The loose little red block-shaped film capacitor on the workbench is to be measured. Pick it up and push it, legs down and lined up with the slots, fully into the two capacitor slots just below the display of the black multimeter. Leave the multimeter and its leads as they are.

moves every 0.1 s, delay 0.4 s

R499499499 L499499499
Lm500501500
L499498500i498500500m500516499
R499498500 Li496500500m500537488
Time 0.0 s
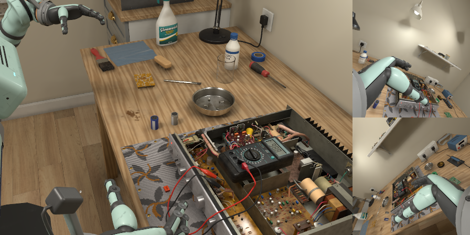C537 R489591329497518598592540496081t513490603i518589604m503590605e465643260 L439589470556518419417511445080t513510603i518411604m503411605e349642502

Li496500500m501548468
Li497500500m502537463
Lm502518471
Lm501505487
Lm500502494
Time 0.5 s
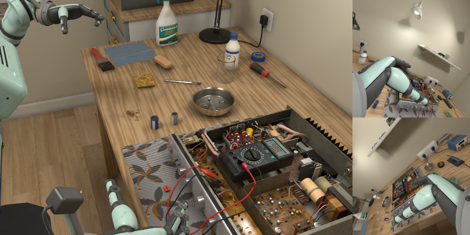C537 R489591329497518598592540496081t513490603i518589604m503590605e465643260 L439589470556518419417511445074t513510603i515411604m503436600e349642502

Lm500500496
L499499499
L501501498501501499500
L504503497503502499500
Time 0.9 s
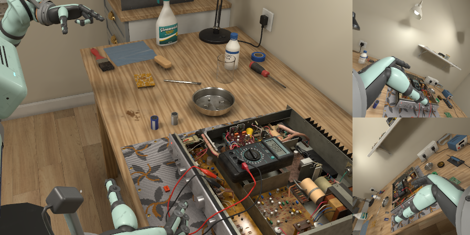C537 R489591329497518598592540496081t513490603i518589604m503590605e465643260 L439589470556518419417511445060t513510603i513411604m505463566e349642502

L507505495505504499500e509502503
L511508493507505498500e515504504
L515511490508507497500e519507505
L518513486510508497500e522505505
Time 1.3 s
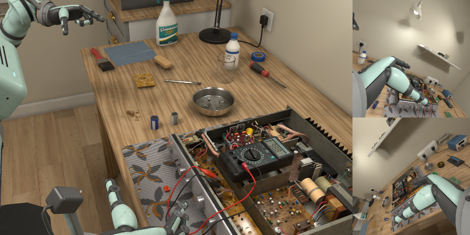C537 R489591329497518598592540496081t513490603i518589604m503590605e465643260 L440590469555519419417512446061t513511603i513411604m505463563e349642502

L520515482513510496500e526505506
L522516477515511495500e529504506
L524519473516513494500e532502505
L525519468518514493500e534498504
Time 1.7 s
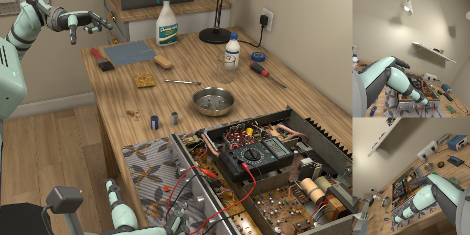C537 R489591329497518598592540496081t513490603i518589604m503590605e465643260 L445595466548526416413520456061t513511603i513411604m505463563e355644503

L524520464520515492500
L522522460522517490500
L521523458524518489500e538490501
L519525457525518488500e538483499
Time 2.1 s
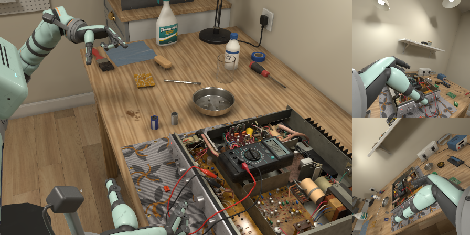C537 R489591329497518598592540496081t513490603i518589604m503590605e465643260 L456604455536542417409535479061t513511603i513411604m505463563e368646505

L515526457526518488500e537481497
L512527459526519487500e536478495
L509527463526519487500e532475494
L506528468526519487500e528472493
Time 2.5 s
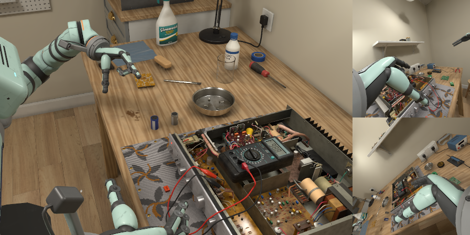C537 R489591329497518598592540495081t513490603i518589604m503590605e465643260 L466615437524565428415550517061t513511603i513411604m505463563e384643506

L505528474526519487500e526471491
L503527481525518487500e521472491
L502525487524516488500e517472491
L502523492522515489500e514474491
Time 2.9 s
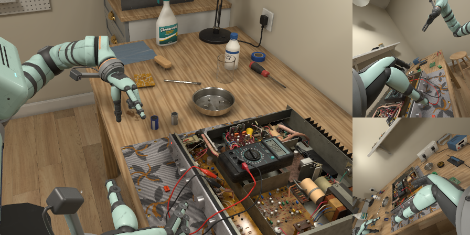C537 R489591329497518598592540496081t513490603i518589604m503590605e465643260 L471629421521585452436549559061t513511603i513411604m505463563e399633505

L502521497520514490500e511476491
L501517501518512492500e507476492
L500514504516510493500e505478492
L500511505513508494500e504483494
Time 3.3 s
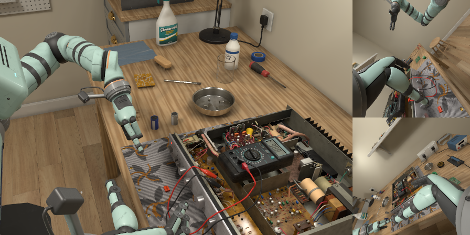C537 R489591329497518598592540496081t513490603i518589604m503590605e465643260 L474641414529594479463531588061t513511603i513411604m505463563e408620501

L500508505510506496500e502486494
L500506505508504497500e503491495
L500503503505503498500e502496498
L499500501
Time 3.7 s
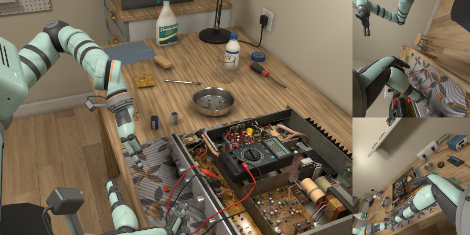C537 R489591329497518598592540496081t513490603i518589604m503590605e465643260 L475649415538592498482509598061t513511603i513411604m505463563e411609497

hold
hold
hold
hold
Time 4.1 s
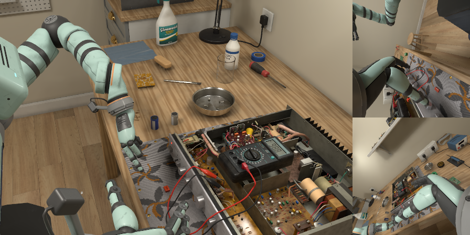C537 R489591329497518598592540496081t513490603i518589604m503590605e465643260 L476652417542591505489500599061t513511603i513411604m505463563e412605495

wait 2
L498497501
hold
L498498500
L498499500
hold
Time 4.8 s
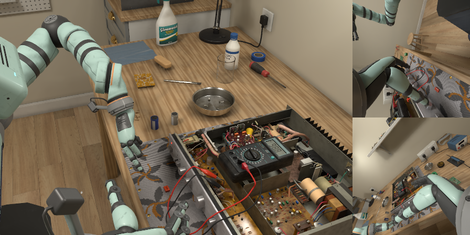C537 R489591329497518598592540496081t513490603i518589604m503590605e465643260 L476652417542591505488500599061t513511603i513411604m505463563e412605495

L499500501t500497501i500503501
L502504502t500492501i499508501
L505510502t500489497i499511496
L508517503t500489493i500512491
L510522505t500489488i500512487
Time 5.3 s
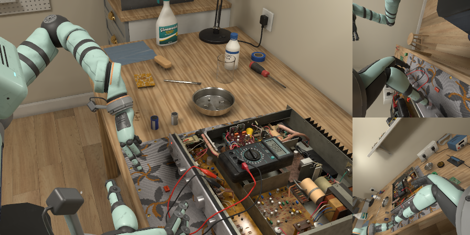C537 R489591329497518598592540496081t513490603i518589604m503590605e465643260 L475652417542591505488500599061t513511603i513411604m505463563e411605495

L512523505t500490489i500510490
L512523504t501488492i501510494
L512522504t501489496i501509498
L512522503t500495499i500501499e511510496
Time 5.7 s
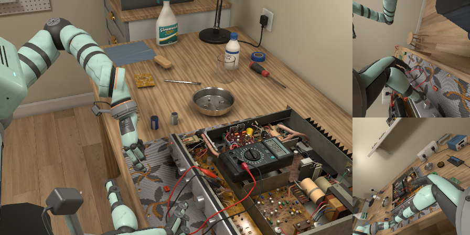C537 R489591329497518598592540496081t513490603i518589604m503590605e465643260 L478656418542591505489500599043t513499602i513424602m505463563e413607495

L512523503501499499500t500490497i501509497m500500498e512511495
L511522502t500498500i500502500m500500499
L510519501
L508516501i500500501m500500501
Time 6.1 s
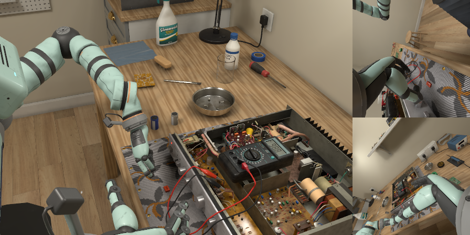C537 R489591329497518598592540496081t513490603i518589604m503590605e465643260 L484667420542591504488500599024t514486591i513436591m505463563e418614495

L506514500t500494498i501509497m500500499
L504511500t500499500i500500501m500500501
L502509499
L502506499i499495502m500500501
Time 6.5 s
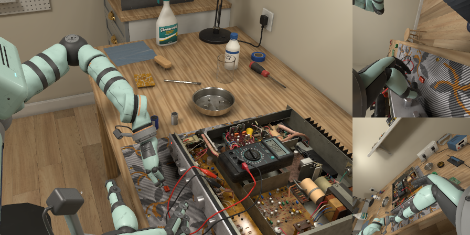C537 R489591329497518598592540496081t513490603i518589604m503590605e465643260 L490677421542591506488500599016t514481590i514441591m505463562e422619493

L501504500
L500503500
hold
hold
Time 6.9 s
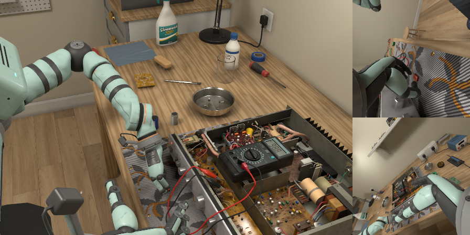C537 R489591329497518598592540496081t513490603i518589604m503590605e465643260 L492683420542591506488500599014t514479590i514443591m505463562e424623492

hold
L499500499
L499502498499499500500
hold
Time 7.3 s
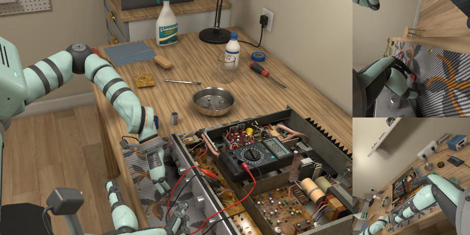C537 R489591329497518598592540496081t513490603i518589604m503590605e465643260 L493685420542591506488500599016t514481591i514440592m505463563e425624492

hold
hold
hold
L499500500i500499500
hold
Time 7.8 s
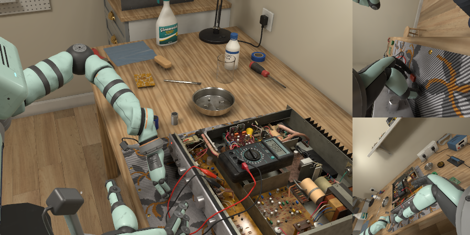C537 R489591329497518598592540496081t513490603i518589604m503590605e465643260 L493686420542591505487501599016t514481591i514441591m505463563e425625492

hold
Lt501497500i500503500
Lt501495500i500504501
hold
Li501505500
Li500505500
Lt500499500i500505500
Lt500498500i500505500
L499499501t500501499i500501499m500500499
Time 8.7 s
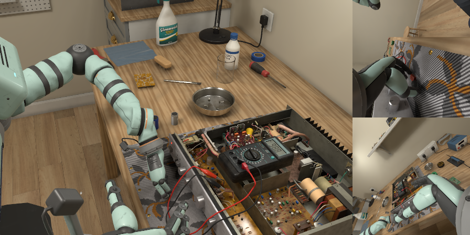C537 R489591328497518598592540496081t513490603i518589604m503590605e465643260 L493686419542591505487501599010t514477591i514443592m505463563e425625492

Lt500498499i500502499m500500497
hold
Li500502500m500500497
Lm500500497
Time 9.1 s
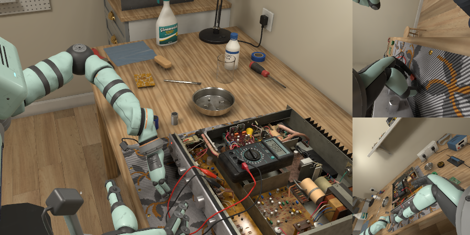C537 R489591328497518598592540496081t513490603i518589604m503590605e465643260 L493686419542591505487501599008t514476591i515447592m505463562e426625492

hold
Lt501498499
hold
L499498500
L498495500
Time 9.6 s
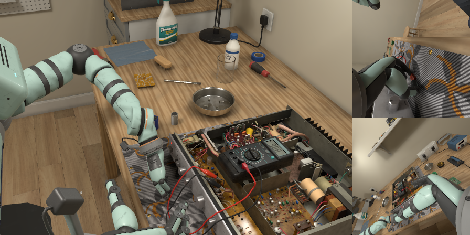C537 R489591329497518598592540496081t513490603i518589604m503590605e465643260 L493686420542591505487500599007t514476590i515447591m505463558e425625492

L498492501500498500500
L497489501500494500500
L495488500500490500500
L493486500500486500500
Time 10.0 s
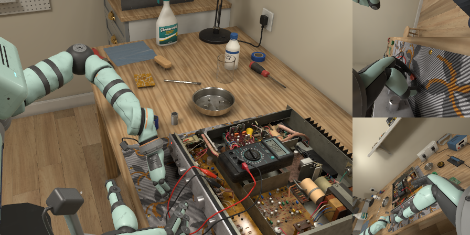C537 R489591329497518598592540496081t513490603i518589604m503590605e465643260 L493686420542591505487500599007t515475590i515447591m505463557e425625492

L491487501500483500500
L488489501500481500500
L487493501500481500500
L487497502500481500500t500497499i501503499
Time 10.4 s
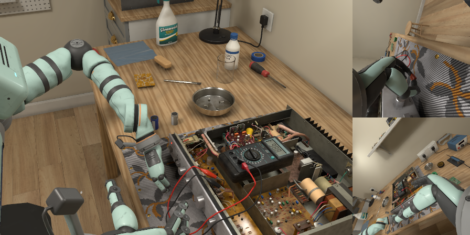C537 R489591329497518598592540496081t513490603i518589604m503590605e465643260 L492681420541591510476500597007t515475590i515447592m505463557e425621492

L487501501500481500500i501504499m500500499
L488506501500481500500
L489509501499482500500
L492509501499485500500i500503499m500500499
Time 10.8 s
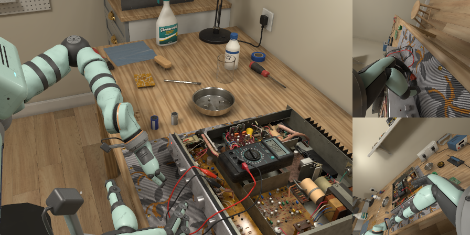C537 R489591329497518598592540496081t513490603i518589604m503590605e465643260 L487678421537591521450500586007t515475590i515447592m505463557e423619493

L494509500500488500500i500502499
L496508500500491500500
L497507500500494500500m500500501
L498505501t500498499
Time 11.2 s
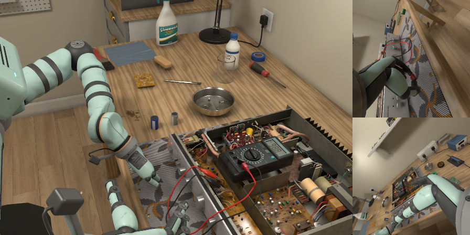C537 R489591329497518598592540496081t513490603i518589604m503590605e465643260 L482681422529591530428500570007t515475590i515448592m505463556e425622492

L499504501
hold
hold
hold
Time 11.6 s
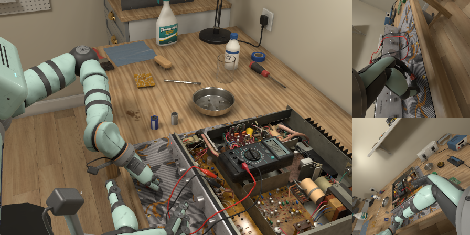C537 R489591329497518598592540496081t513490603i518589604m503590605e465643260 L481685422526591533420500560007t515475590i515448592m505463556e428625490

Lt500499500i500501500
L498499500t500501500i500499500
hold
Lt500502500i500498500
Lt500503500i500498500
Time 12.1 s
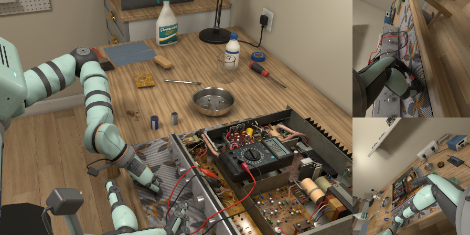C537 R489591329497518598592540496081t513490603i518589604m503590605e465643260 L481686422526591533420500561007t514475590i515448591m505463557e428626490

Lt500504500i500496500
Lt499505500i499493500m500500502
Li499492500m500500504
Lt500502500i499493500m500500504
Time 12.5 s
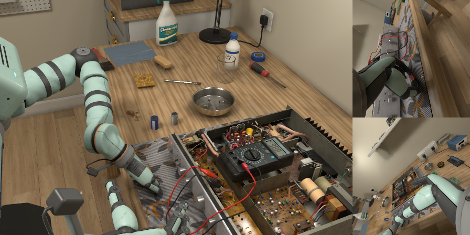C537 R489591329497518598592540496081t513490603i518589604m503590605e465643260 L481686422526591533420500561009t514477590i515447591m505463557e428626490

Lt500499500i499496500m500500503
Lm500500502
Lt500499500
L499498500497500502500t500497500i500503500m500500499
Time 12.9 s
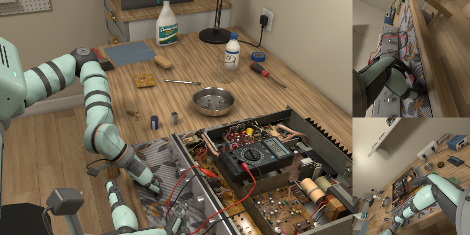C537 R489591329497518598592540496081t513490603i518589604m503590605e465643260 L481686422526591533420500561017t514482590i514441591m505463559e428626490

L500497501493499505500t500497499i500504499m500500497
L499497501489498507500
L499497501487498509500t500498499i500503499m500500497
L499497502485498510500t500502501i500500501m500500503
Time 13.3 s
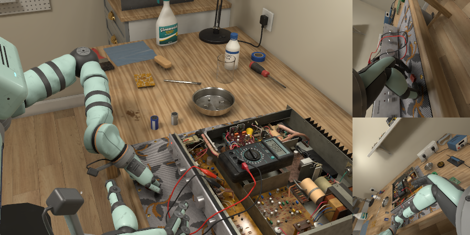C537 R489591329497518598592540496081t513490603i518589604m503590605e465643260 L481686421525591533420500561018t514481590i514437591m505463562e428626490

L499498502484498510500t500503501
L500498501485498510500
L500498501485498510500e493498504
L500499502485498510500
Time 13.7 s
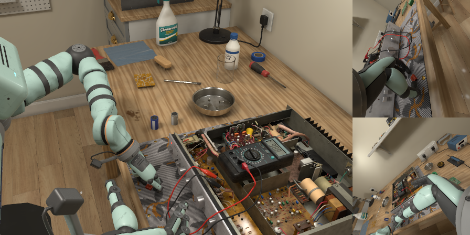C537 R489591329497518598592540496081t513490603i518589604m503590605e465643260 L481686421513598517419501558013t514478589i514441590m505463559e425625492

L499499501485498509500
L499499501485498509500
L500499501485498510500
L500500501485498510500
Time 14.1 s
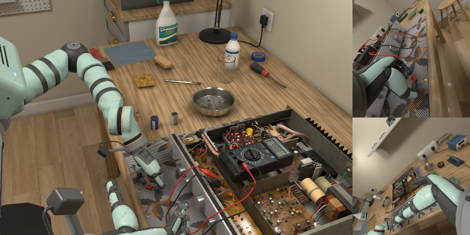C537 R489591329497518598592540496081t513490603i518589604m503590605e465643260 L480685421497600494417501556016t514481591i514441591m505463562e421625495

L499500501485498510500
L499499501486498509500
L498499500489498507500
L498499500493499504500
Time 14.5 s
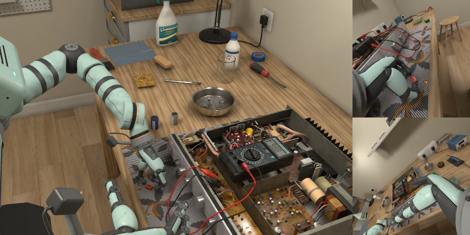C537 R489591329497518598592540496081t513490603i518589604m503590605e465643260 L480685421483594471415501553016t514481591i514441591m505463562e418627497

L499499500497500502500
hold
hold
hold
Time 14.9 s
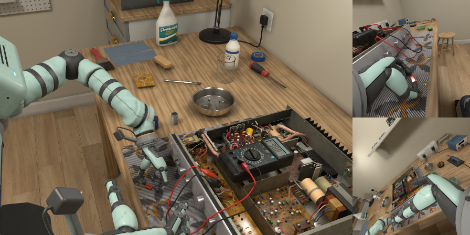C537 R489591329497518598592540496081t513490603i518589604m503590605e465643260 L480685420474585454413500550016t514481591i514441591m505463562e416632498

L499500500500499500500
L499502500500498500500
L498502500
L498501501
L499501500
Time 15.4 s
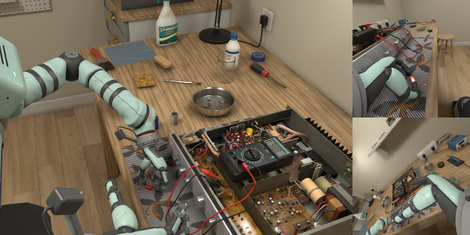C537 R489591329497518598592540496081t513490603i518589604m503590605e465643260 L480686420473584453414500550016t514481591i514441591m505463562e416634498

L499501500
hold
hold
Li499499501
hold
